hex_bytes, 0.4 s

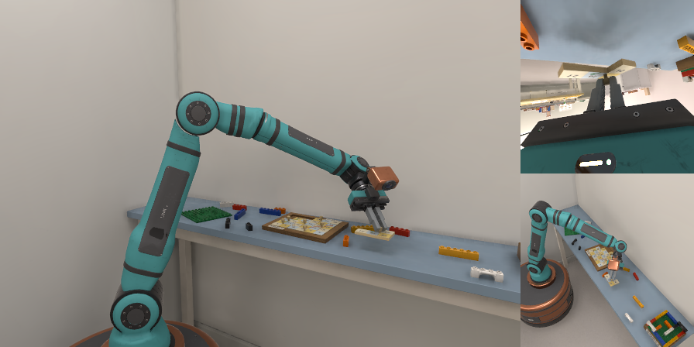R 350 296 897, 14 63 -76, 98 1 19, 11. Camera 373, 0 15 99, 100 0 0

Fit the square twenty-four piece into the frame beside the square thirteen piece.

8C079E6DD5367F35B3FFD
